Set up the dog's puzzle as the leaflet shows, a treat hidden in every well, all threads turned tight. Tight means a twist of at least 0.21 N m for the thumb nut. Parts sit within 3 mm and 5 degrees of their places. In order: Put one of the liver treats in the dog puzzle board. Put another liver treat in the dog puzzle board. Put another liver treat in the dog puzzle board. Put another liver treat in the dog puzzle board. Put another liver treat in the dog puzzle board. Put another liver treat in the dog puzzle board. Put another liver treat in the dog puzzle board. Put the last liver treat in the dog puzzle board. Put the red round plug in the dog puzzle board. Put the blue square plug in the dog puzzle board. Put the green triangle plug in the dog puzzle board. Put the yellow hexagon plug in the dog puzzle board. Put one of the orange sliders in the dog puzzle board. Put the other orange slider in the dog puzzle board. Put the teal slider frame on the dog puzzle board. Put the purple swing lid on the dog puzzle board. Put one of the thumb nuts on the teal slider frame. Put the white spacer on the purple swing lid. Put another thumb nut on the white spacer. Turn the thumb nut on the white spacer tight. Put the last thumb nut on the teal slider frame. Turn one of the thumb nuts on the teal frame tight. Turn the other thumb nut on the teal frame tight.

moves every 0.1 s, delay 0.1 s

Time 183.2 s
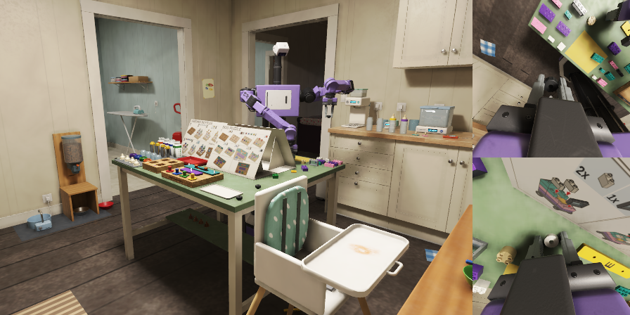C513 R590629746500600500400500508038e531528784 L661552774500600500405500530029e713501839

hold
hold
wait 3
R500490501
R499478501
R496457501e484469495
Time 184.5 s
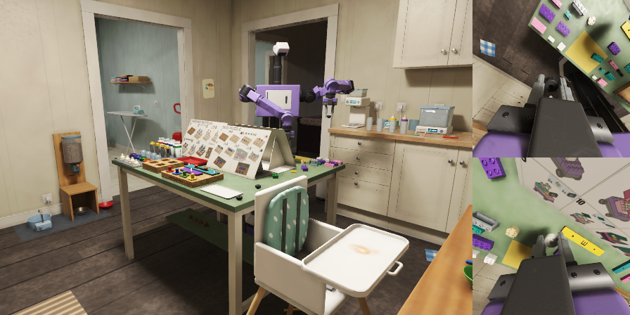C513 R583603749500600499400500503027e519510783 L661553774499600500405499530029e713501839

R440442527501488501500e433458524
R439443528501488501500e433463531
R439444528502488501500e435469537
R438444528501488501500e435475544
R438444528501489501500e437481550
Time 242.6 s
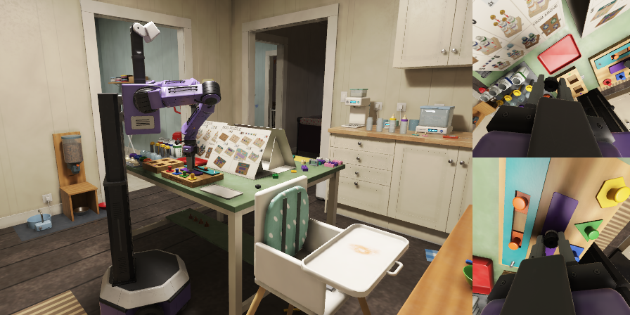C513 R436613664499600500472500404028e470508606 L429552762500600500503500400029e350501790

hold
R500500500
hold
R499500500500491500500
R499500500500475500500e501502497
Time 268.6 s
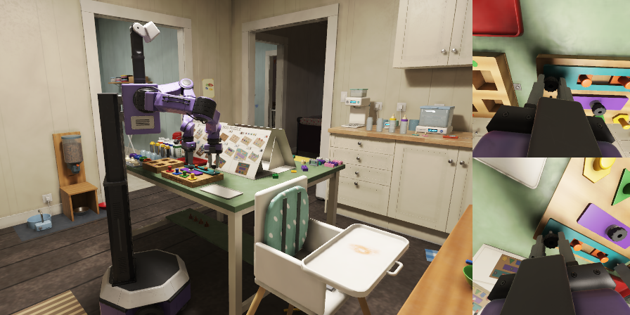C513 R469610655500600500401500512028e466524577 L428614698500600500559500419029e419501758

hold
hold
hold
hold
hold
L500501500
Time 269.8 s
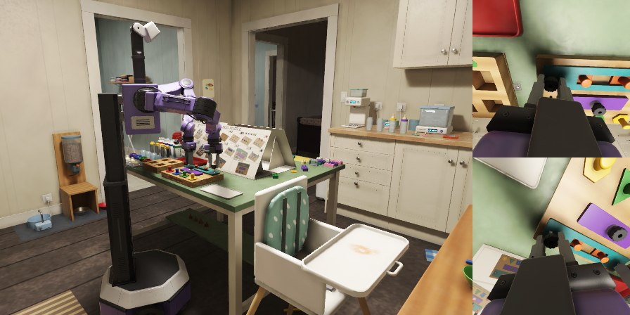C513 R469610655500600500401500512028e466524577 L428614698500600500559500419029e419501757

hold
hold
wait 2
R500501500
R501503501
R501504501
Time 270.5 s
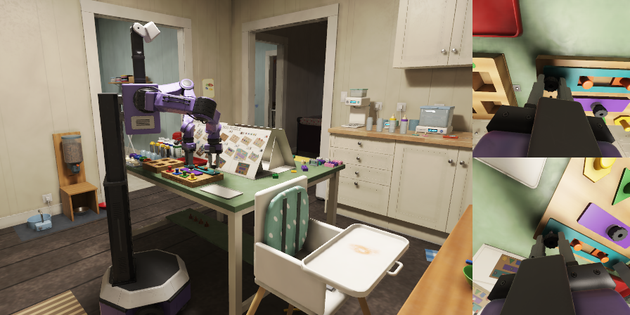C513 R469610655500600500401500512028e466524577 L428615698500600500559500419029e419502757

R501505501
R501505500
R500506500
R500507500
R500507500
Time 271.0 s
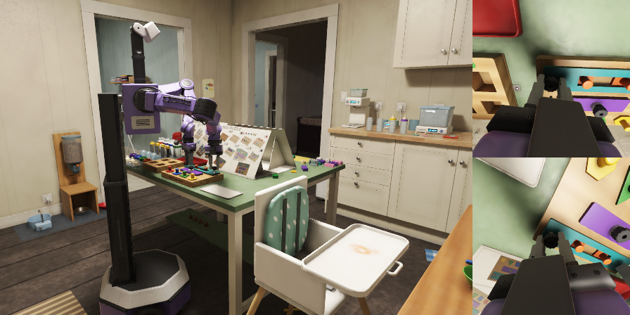C513 R469613656500600500401500512028e466525578 L428615698500600500559500419029e419502757

R500508499
R500509499
R501500500 L501500500
R501494500
hold
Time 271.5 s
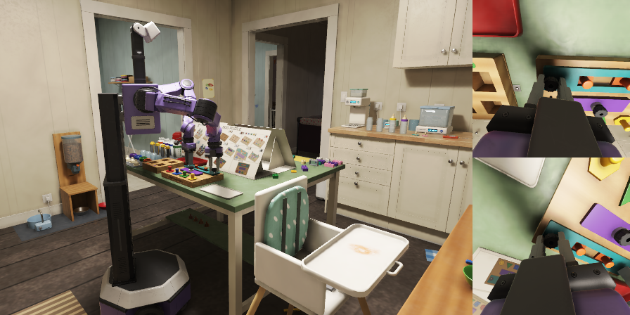C513 R469614656500600500401500512028e466526579 L428615698500600500559500419029e419502757

hold
hold
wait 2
R500501500
R500503500
R500504500
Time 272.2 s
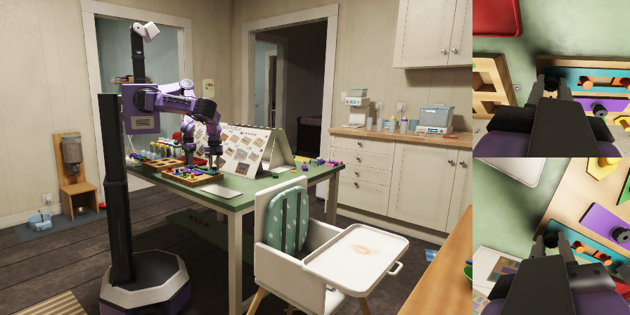C513 R469613656500600500401500512028e466525578 L428615698500600500559500419029e419502757

R501505500
R501505500
R501505500
hold
hold
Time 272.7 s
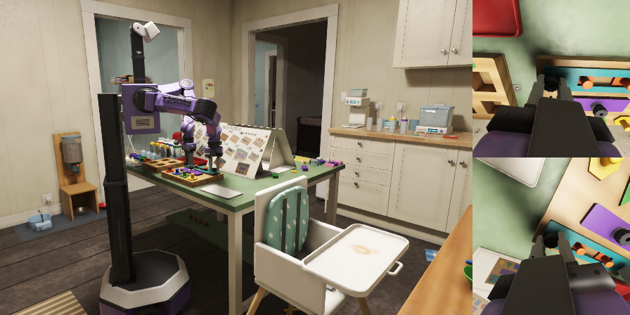C513 R469615656500600500401500512028e466526579 L428615698500600500559500419029e419502757

hold
R501500500500503500500 L500500500500503500500
R501500500500517500500 L500500500500516500500
R501500500500535500500e501498501 L500500500500534500500e500501500
R501500500500553500500 L500500500500552500500
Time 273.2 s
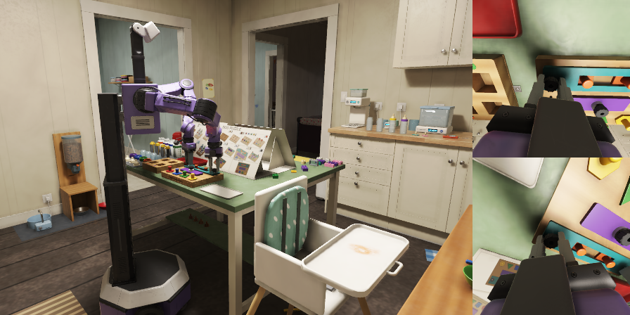C513 R469615656500600500401500517028e466526579 L428615698500600500555500417029e419502757

R502500500500566500500e501498501 L500500500500564500500e500502501
R502500500500573500500 L500500500500570500500
R502500500500576500500e500498501 L500500500500573500500e499503502
R501500499500577500500 L500500500500574500500
R501500499500577500500e500497500 L500500501500574500500e498503504
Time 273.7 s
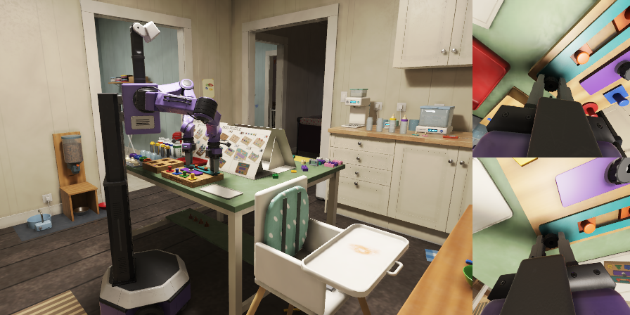C513 R469615655500600500451500587028e466525580 L428615698500600500473500404029e419502757

R501500499500577500500 L500500501500574500500
R501500499501577500500e500497500 L500500501500575500500e498503504
R501500499500577500500 L500500502501575500500
R501500499500577500500e500497500 L500500502501575500500e499502502
R500500499500577500504 L501500502501574500500
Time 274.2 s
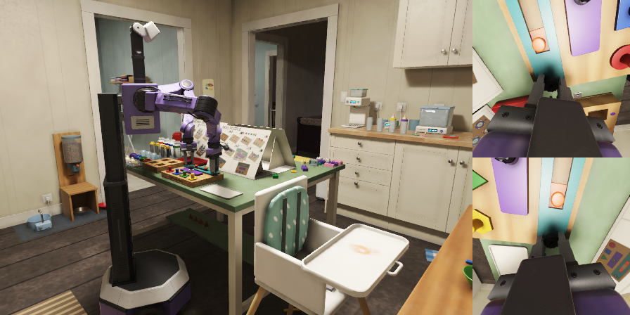C513 R469615655500600500555500584028e467523580 L428615697500600500403500477029e419503758

R500500499500577500500e501497501 L501500502501574500500e499503503
R500500500500577500500 L501500502501574500500
R500500500500577500500e501497502 L502500502501575500500e499501503
R500500500500577500500 L502500502501575500500
R500500500500577500500e501497502 L502500502501575500500e500502500
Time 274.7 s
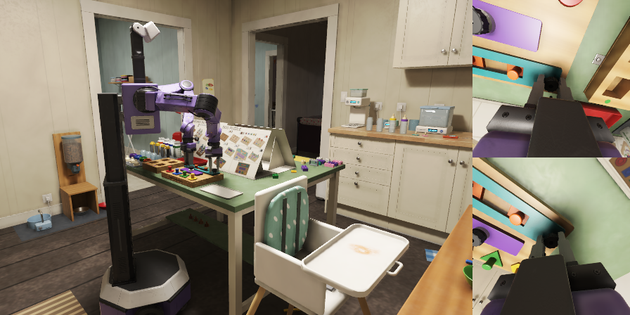C513 R469615655500600500599500490028e467521581 L428615697500600500432500573029e419504759

R500500500500576500500 L502500502501574500500
R500500501500576500500e501497502 L502500501500574500500e499502502
R500500501500577500500 L503500501500574500500
R500500501500577500500e501496503 L503500501500574500500e499502502
R500500501500577500500 L503500500500575500500
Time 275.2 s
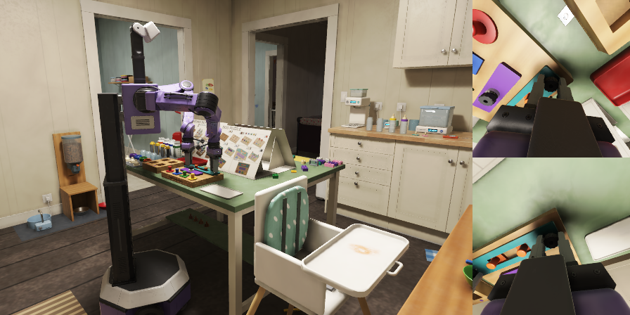C513 R469615655500600500537500407028e468519582 L428615698500600500530500595029e418504759

R501500501500575500500e501496503 L503500500500573500500e500502501
R501500501500567500500 L502500500500565500500
R501500501500555500500 L502500500500554500500
R501500501500536500500 L502500499500535500500
Re500500500
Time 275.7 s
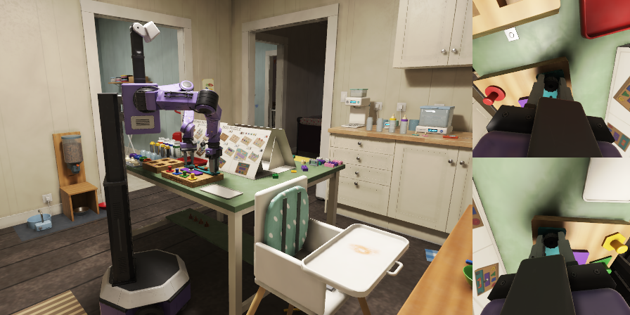C513 R469615655500600500442500419028e468517584 L428615698500600501596500529029e419504759

hold
hold
hold
L502500499499500500500
hold
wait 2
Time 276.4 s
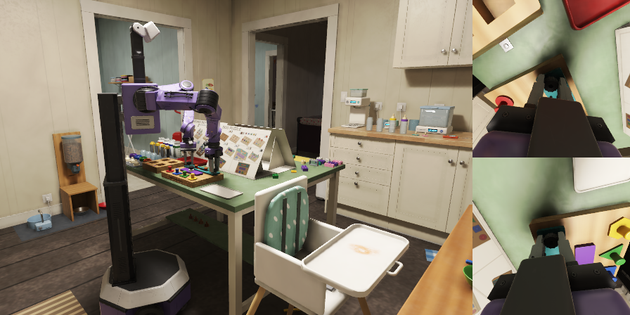C513 R469615655500600500429500429028e468517584 L428615698500600501599500513029e419504759

L501500500500500500500
hold
hold
hold
L500500500
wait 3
R501500500500500499510 L500500500500500500510
L500500500500500500509
hold
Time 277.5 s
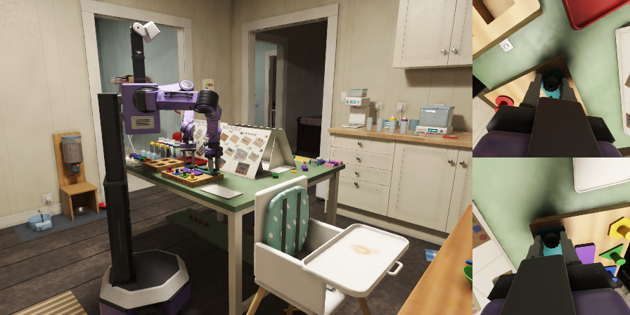C513 R469615656500600500429500430038e468517584 L428615698500600501599500512039e419504759

hold
R499500500500496500500 L500500500500496500500
R500500500500482500500 L501500500500481500500
R500500499500465500500e499503498 L501500499500464500500e500500501
R501500499500447500500 L501500499500447499500
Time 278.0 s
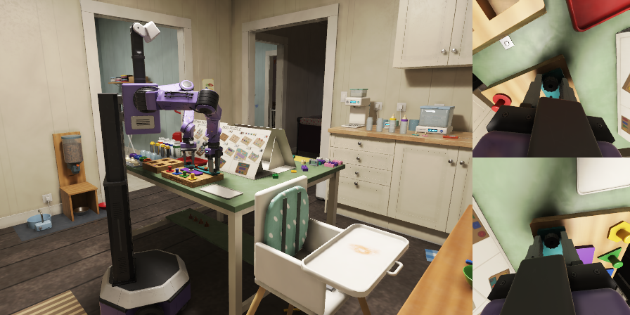C513 R469615656501600500437500423038e468517584 L428615698500600501597500523038e419504759

R500500499500436500500e499506496 L500500499500436499500e500500501
R500500500499430500500 L500500500500429499500
R500500500499427500500e499507497 L500500500500427500500e500500500
R500500500499427500500 L500500500500426500500
R500500500499426500500e499507496 L500500500500426500500e500500500
